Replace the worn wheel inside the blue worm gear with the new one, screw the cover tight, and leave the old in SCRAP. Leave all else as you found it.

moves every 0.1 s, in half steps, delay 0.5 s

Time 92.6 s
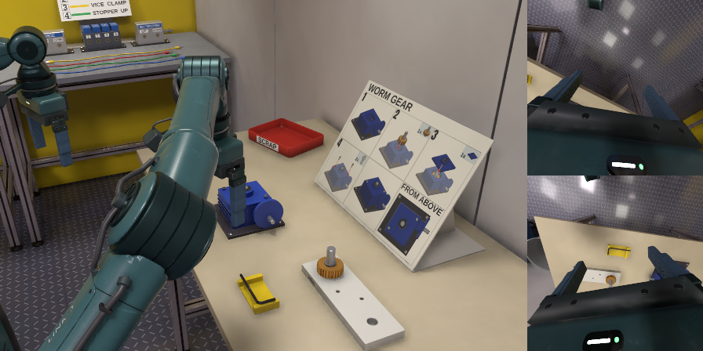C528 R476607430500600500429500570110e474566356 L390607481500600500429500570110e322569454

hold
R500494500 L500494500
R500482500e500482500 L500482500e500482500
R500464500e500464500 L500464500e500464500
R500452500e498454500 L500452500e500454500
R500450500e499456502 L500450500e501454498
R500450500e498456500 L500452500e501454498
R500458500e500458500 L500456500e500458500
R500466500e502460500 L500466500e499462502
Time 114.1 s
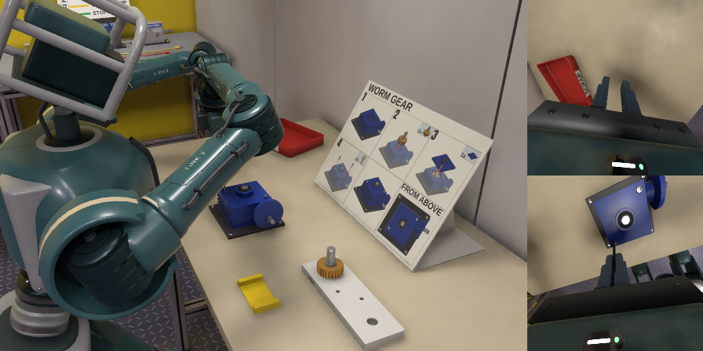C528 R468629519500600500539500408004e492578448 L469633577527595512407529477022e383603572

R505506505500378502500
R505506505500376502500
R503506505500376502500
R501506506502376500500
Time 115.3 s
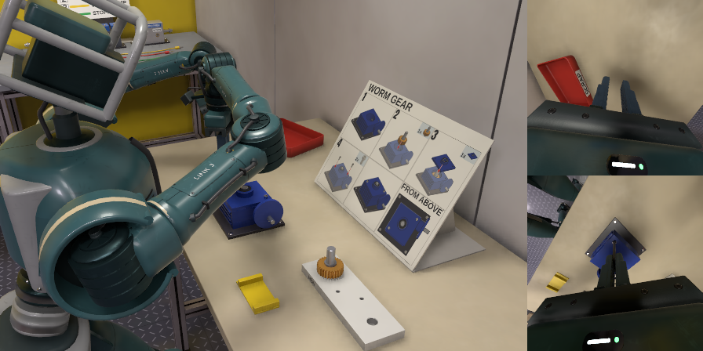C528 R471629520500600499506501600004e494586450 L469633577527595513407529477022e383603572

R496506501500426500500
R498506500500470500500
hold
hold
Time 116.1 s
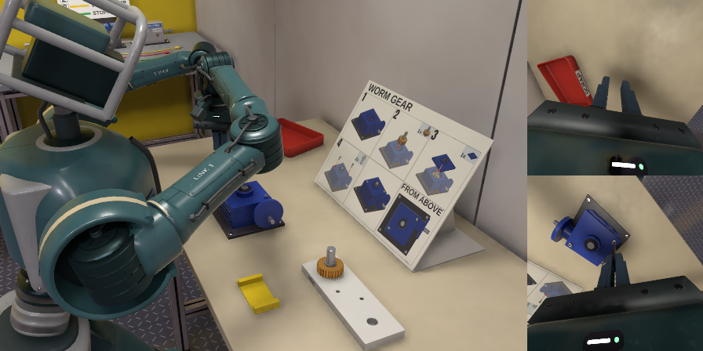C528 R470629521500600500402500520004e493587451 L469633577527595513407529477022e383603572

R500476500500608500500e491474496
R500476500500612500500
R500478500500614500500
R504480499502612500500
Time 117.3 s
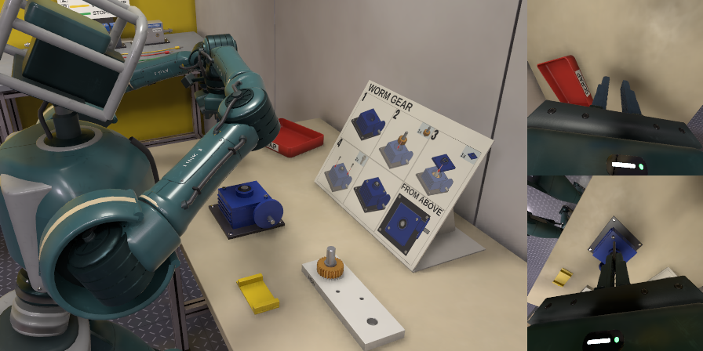C528 R472620520500600500520500598004e490575448 L469633577527595512407529477022e383603572

R533498485500614498500
R533500485500614500500
R534500487500614500500
R532500488500612500500
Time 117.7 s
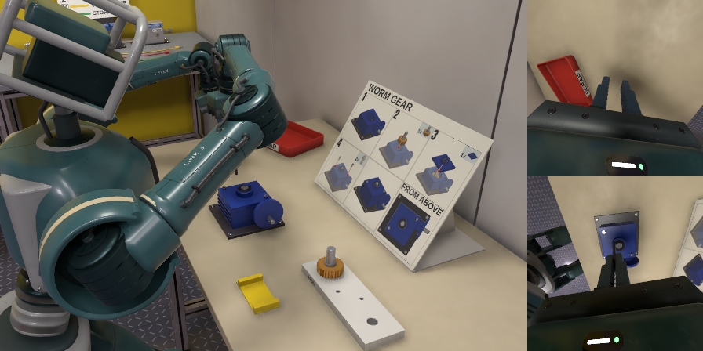C528 R480619517499600499591501542004e493572445 L469633577527595512407529478022e383603572

R528502489500612498500
R522506490500614498500
R513510493500614500500
R509510496502614500500
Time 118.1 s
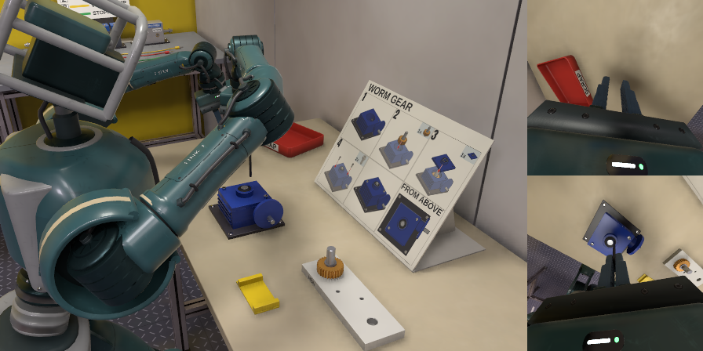C528 R486619514500600499596500470004e495569440 L469633577527595512407529477022e383603572

R506512499501614498500
R502514500500604500500
R498516500500566500500
R498514500500524500500
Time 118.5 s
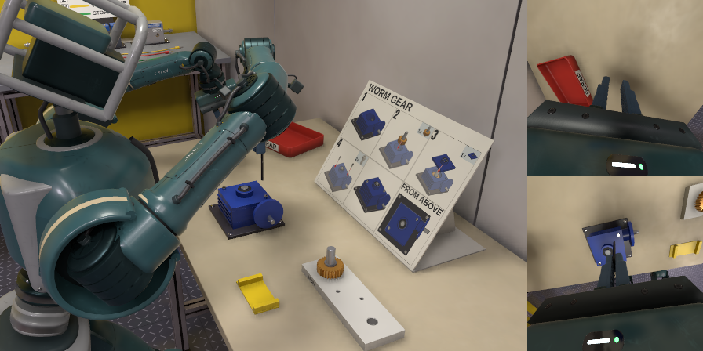C528 R492620512500600499543499410004e496566437 L469633577527595512407529477022e383603572

R500508500
hold
R500500500500500500500
hold
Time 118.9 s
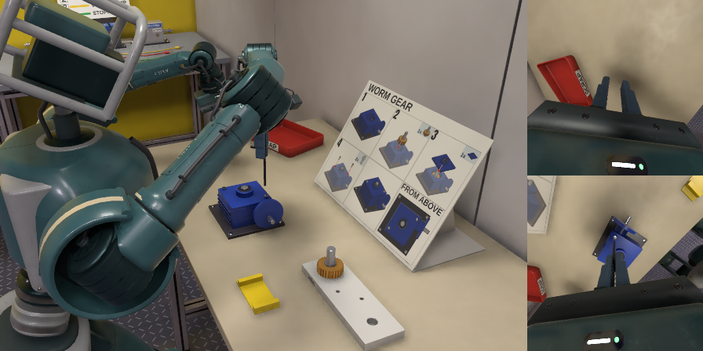C528 R493623511500600500457500410004e494563437 L469633577527595512407529477022e383603572

hold
R506512499500524500500
R509524496500544500500
R507520496500534500500
hold
R500502500
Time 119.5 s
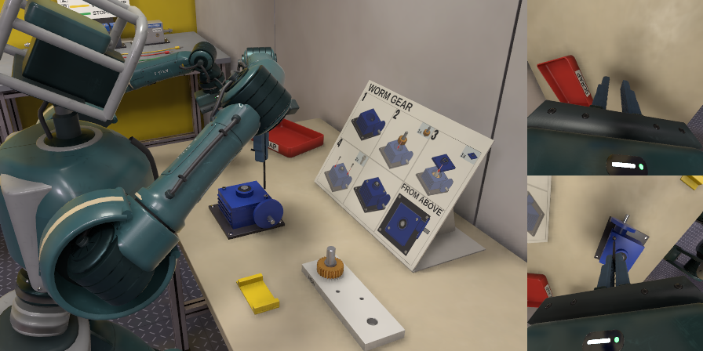C528 R493624511500600500453500412004e494563437 L469633577527595512407529477022e383603572

R499506502
R499510502
R499510502
R498510500
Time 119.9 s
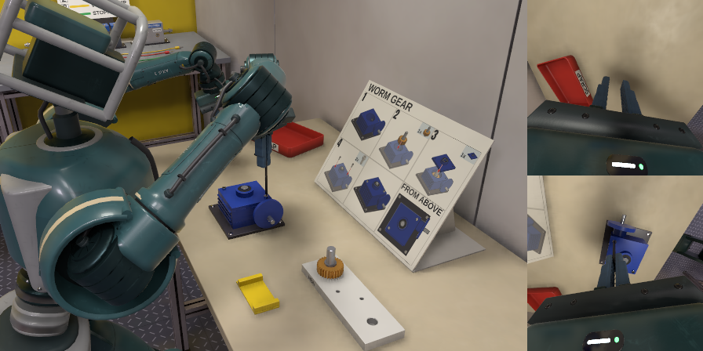C528 R494628511500600500437500422004e494563437 L469633577527595512407529477022e383603572

R500510500
R500508500
R500508500500496500500
R501508498500470500500
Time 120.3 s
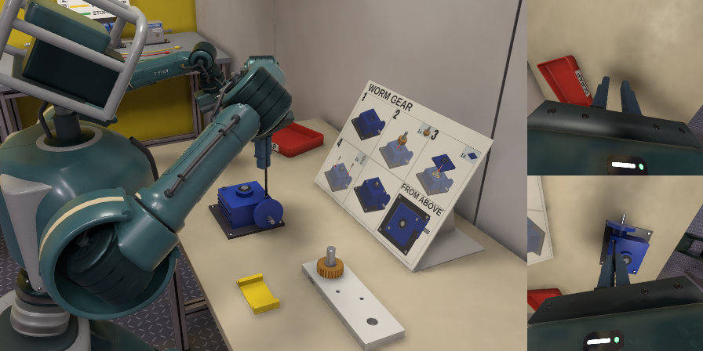C528 R494629511500600500436500423004e494563437 L469633577527595512407529477022e383603572

R501508496500440500500
R503508495500412500500
R502508493498390500500
R502508493498380500500
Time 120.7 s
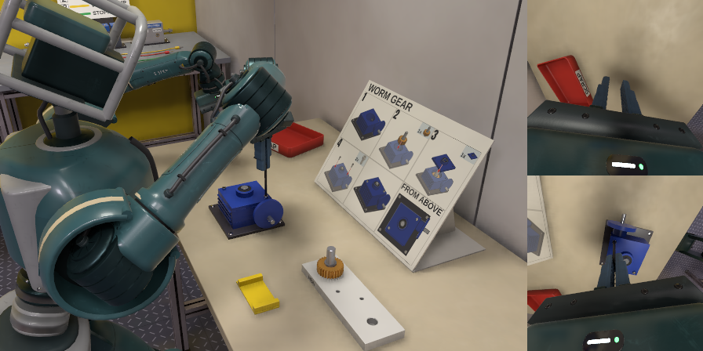C528 R493630511500600500436500423004e494563437 L469633577527595513407529478022e383603572

R505508495498376500500
R505508495500378500500e516518498
R505508497500380500500
R506508499500380500500
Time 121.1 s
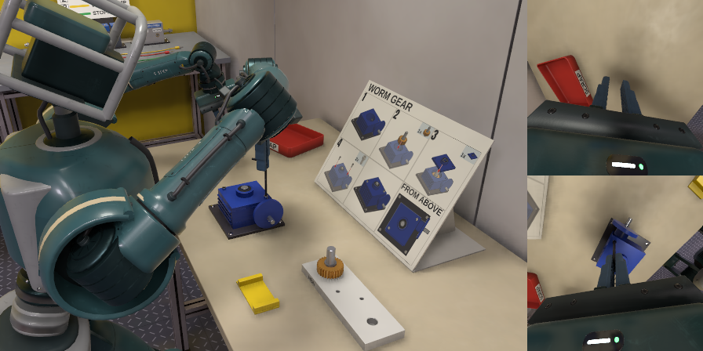C528 R493630511500600500470500405004e496565436 L469633577527595512407529477022e383603572

R508506498500378500500
R508506500500378500500
R507506502500376500500
R505506503500378500500
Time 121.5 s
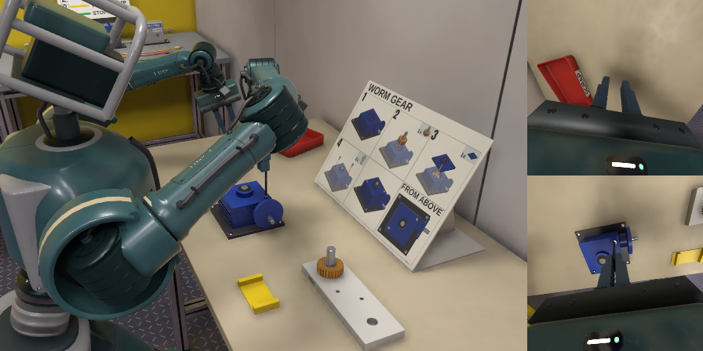C528 R494630510500600500545500411004e500570435 L469633577527595513407529477022e383603572

R505506503500378500500
R505506505500378500500
R503506505500378500500
R501506506500378500500
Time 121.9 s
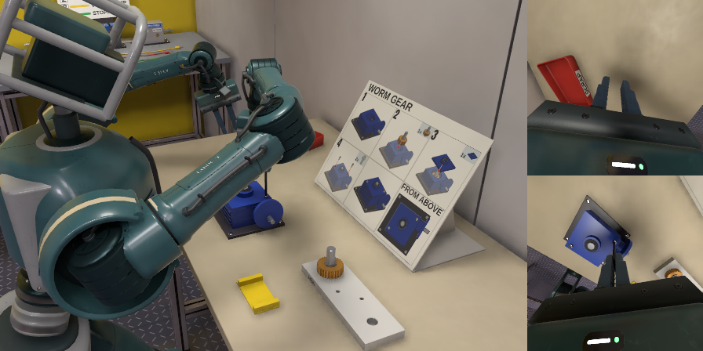C528 R495630509500600500599500489004e503574435 L469633577527595513407529478022e383603572

R501506506500378500500e501512506
R500506506500378502500
R500506506499378502500
R497506505498376500500
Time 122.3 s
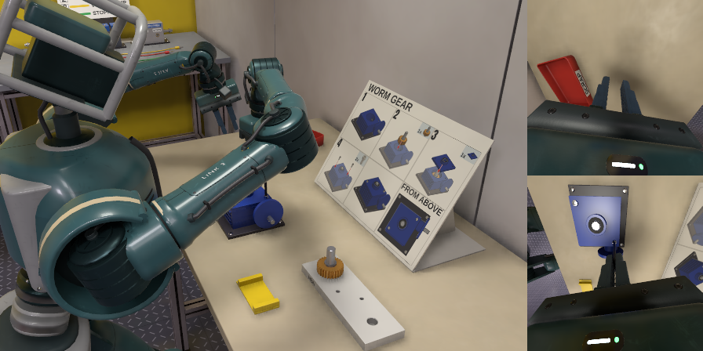C528 R496630509500600499571500570004e505579435 L469633577527595513407529477022e383603572

R495506505500376500500
R495506503500376500500
R495506503500386500500
R496506501500428500500
